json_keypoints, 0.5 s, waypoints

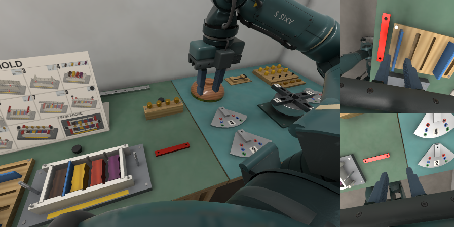R 328 -309 238, 0 -1 -100, -27 -96 1, 36. L 393 314 87, 0 -1 -100, 97 -26 1, 26. Base. Camera 99 -44 466, 61 -39 -69, -53 -85 0
{"right": {"points": [327.9, -308.2, 358.2, 334.9, -282.5, 237.9, 320.1, -336.4, 238.5]}, "left": {"points": [392.4, 315.5, 206.9, 414.9, 307.9, 87.1, 370.7, 319.8, 86.8]}, "base": [0.0, 0.0, 0.000]}

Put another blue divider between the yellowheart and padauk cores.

{"right": {"points": [327.1, -308.1, 358.3, 334.8, -282.5, 238.0, 320.3, -336.4, 238.5]}, "left": {"points": [391.7, 317.4, 179.3, 414.2, 310.0, 59.5, 370.1, 321.8, 59.2]}, "base": [0.1, -0.4, 0.000]}
